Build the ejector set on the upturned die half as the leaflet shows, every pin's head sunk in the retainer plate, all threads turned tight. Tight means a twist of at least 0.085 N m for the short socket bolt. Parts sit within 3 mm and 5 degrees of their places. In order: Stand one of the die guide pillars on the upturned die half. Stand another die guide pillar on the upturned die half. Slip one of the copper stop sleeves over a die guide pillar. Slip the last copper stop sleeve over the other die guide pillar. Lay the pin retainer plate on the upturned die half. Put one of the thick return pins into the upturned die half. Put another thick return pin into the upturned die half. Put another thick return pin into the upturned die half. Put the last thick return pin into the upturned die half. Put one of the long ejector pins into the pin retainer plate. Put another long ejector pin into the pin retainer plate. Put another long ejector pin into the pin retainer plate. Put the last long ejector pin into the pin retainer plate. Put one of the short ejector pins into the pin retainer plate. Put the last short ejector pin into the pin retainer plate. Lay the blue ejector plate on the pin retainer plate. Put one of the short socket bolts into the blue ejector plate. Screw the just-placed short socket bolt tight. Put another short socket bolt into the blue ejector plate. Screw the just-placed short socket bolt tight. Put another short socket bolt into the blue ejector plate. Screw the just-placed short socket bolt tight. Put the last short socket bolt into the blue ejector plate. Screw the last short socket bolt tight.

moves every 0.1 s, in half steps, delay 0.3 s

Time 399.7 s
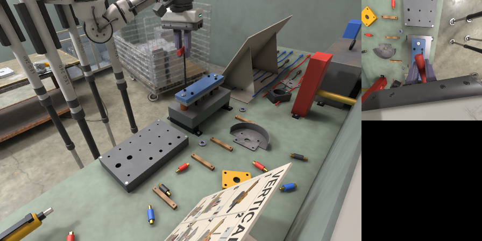C538 R499560405501600499410501544016e491515495

R497506497500494500500
R498508496500494500500
R500506497499494502500
R500506497
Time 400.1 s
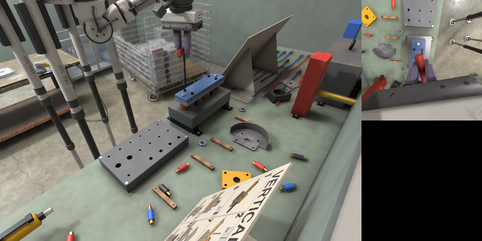C538 R498561405501600499409501542016e491515495

R498504499500496500500
R498504499
R500504500
R500506500
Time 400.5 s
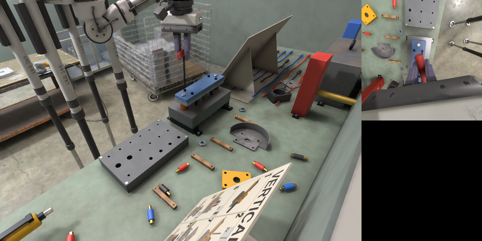C538 R498562405501600499408501539016e491516495

R500506500
R500506500
R500506500
hold
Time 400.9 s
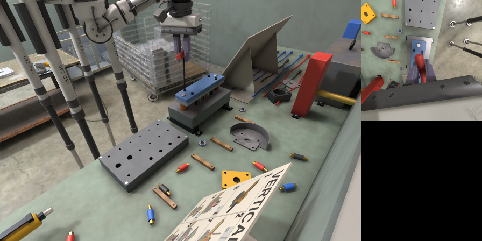C538 R498563405501600499408501539016e491516494

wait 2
R500502500
R500504500500502500500
R500504500500508500500
R500504500500514500500
R500504500500520500500
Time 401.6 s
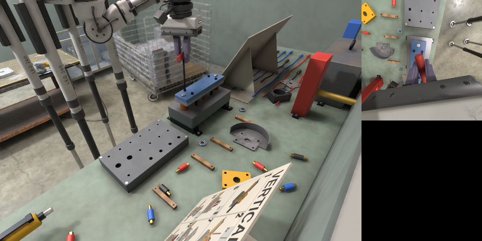C538 R498563405501600499408501539016e492516495

R499504502500520500500
R499504502500520500500
R499504502500520500500
R499504502500522500500
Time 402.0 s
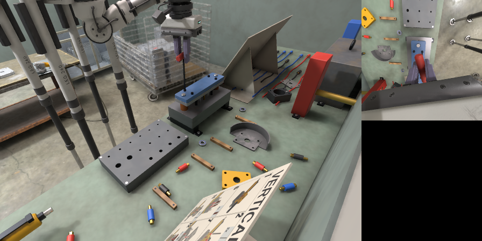C538 R498563405501600499413501550016e492518494

R499504502500520500500
R499504502500516500500
R499504502500512500500
R500500500500496500500
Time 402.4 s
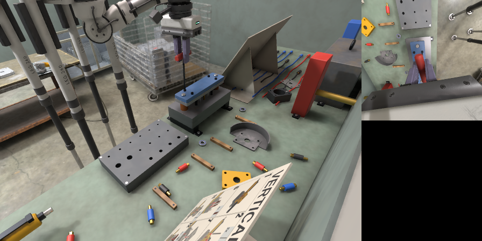C538 R498563405501600498420502560016e493519495

hold
hold
hold
hold
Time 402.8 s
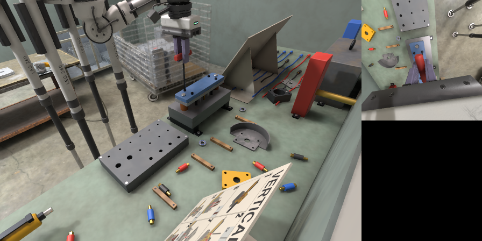C538 R498563405501600498421502561016e493519495

R500488500
R497474495
R483466470
R465470442
R455486417502502501500
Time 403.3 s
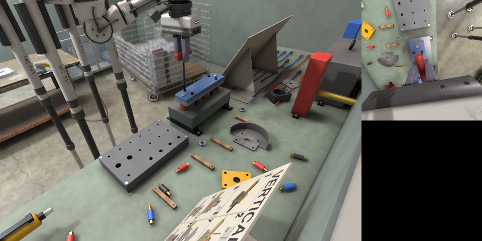C538 R498561404501600498421502561016e492518494

R448502406502506501500
R447512402
R445512401500504500500
R444514400500504500500
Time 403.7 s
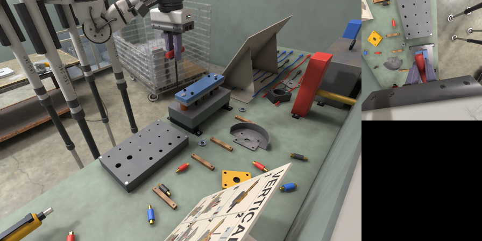C538 R489558390501600499422501563016e494514479

R444514402500504500500
R444516402500504500500
R445518404500506500500
R447526405500506500500
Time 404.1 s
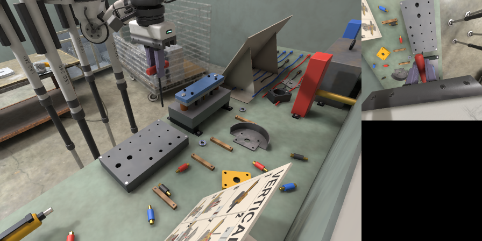C538 R478561369501600500424500565016e494512457

R448534406
R449546412498502499500
R454558419498502499500
R463572435
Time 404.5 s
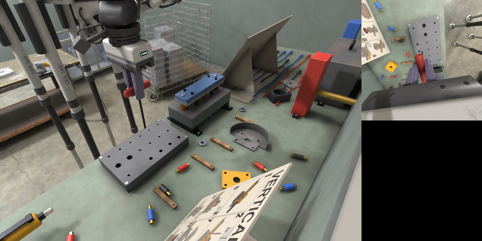C538 R467566350501600501426500567016e490514436

R475576455
R487564476
R495542490
R498520499
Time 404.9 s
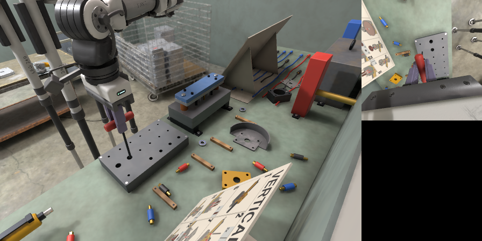C538 R459581336501600501427501568016e486521422

hold
R500500500
hold
hold
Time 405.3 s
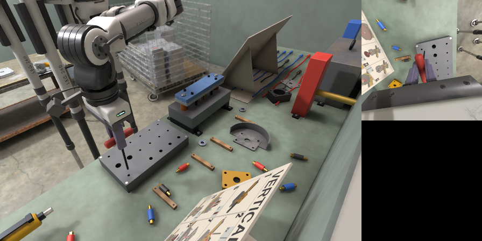C538 R459585335501600500427501568016e486524421

hold
R500504497498500499500
R498506496495500496500
R494508495494500492500
R495506493494500492500
R495506496494500495500
R501504496
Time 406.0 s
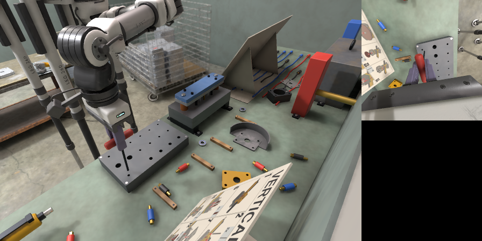C538 R458586334503600498427503568016e486524421

R501506498498500499500
R498506499
R497508500
R500508500
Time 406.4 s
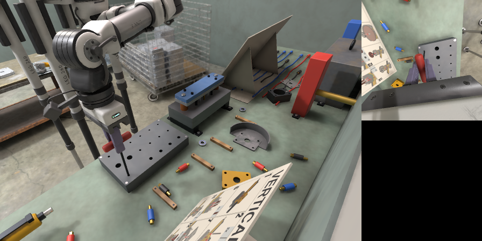C538 R458587333507600495427508568016e486524421

hold
hold
R500500500
hold
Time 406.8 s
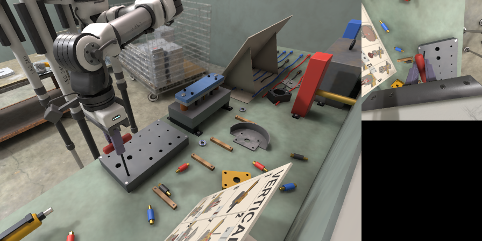C538 R458589333507600495427509568016e486524420

R500502500
R500508500
R500516500
R500524500
R500524500
R500520500
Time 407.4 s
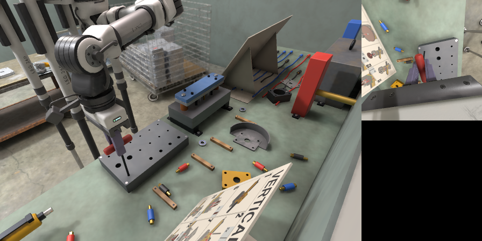C538 R458590333507600495427508568016e486525420

R500514500
hold
hold
hold
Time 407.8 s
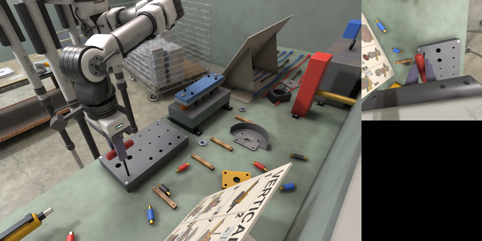C538 R458594333507600495427509568016e487527420

R500500500500500500518
hold
hold
hold
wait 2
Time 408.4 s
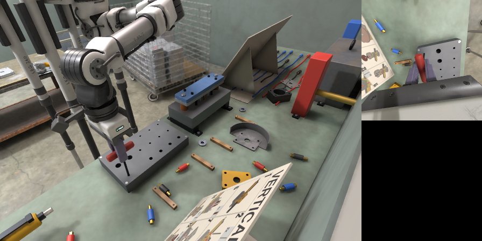C538 R458595333507600495427508568029e487527420

hold
hold
hold
hold
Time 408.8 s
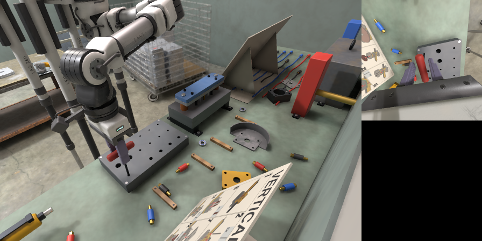C538 R458595333507600495427508568034e487527420

hold
R500490500
R500476500500500500536
R500452500
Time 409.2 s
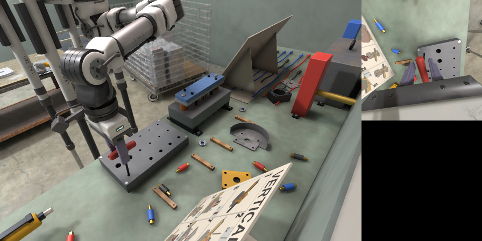C538 R458595333507600495427508568034e487527420

R497432503
R491416511
R480412520
R470422529e497468516
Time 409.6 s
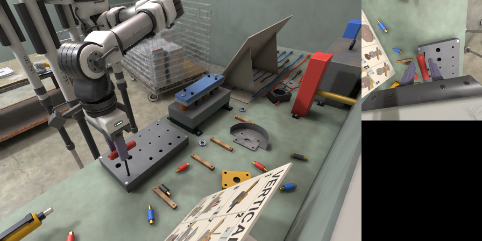C538 R458586333507600495427509568045e486523421

R463440534e504492511
R470462529e505502507
R482478519e502498504
R492490509e500496503
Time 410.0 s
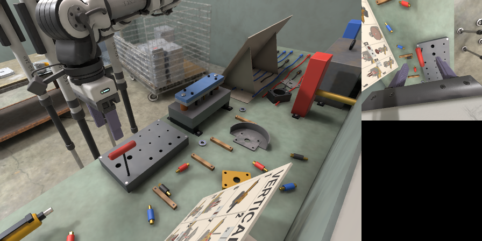C538 R452571339507600494427509568070e485517424

hold
hold
hold
hold
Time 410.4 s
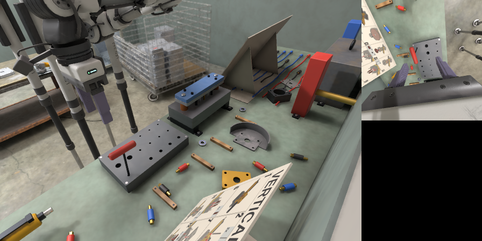C538 R450567341507600495427509568070e486517425

hold
hold
hold
hold
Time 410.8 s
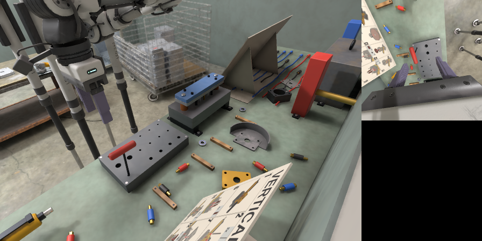C538 R450568341507600495427508568070e486517425

hold
hold
hold
hold
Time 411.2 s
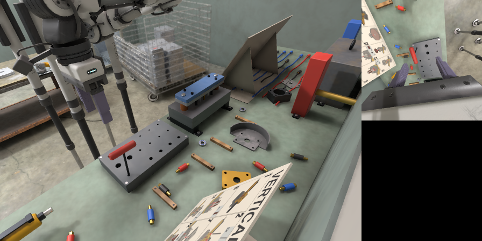C538 R450568341507600495427508568070e486517425

done
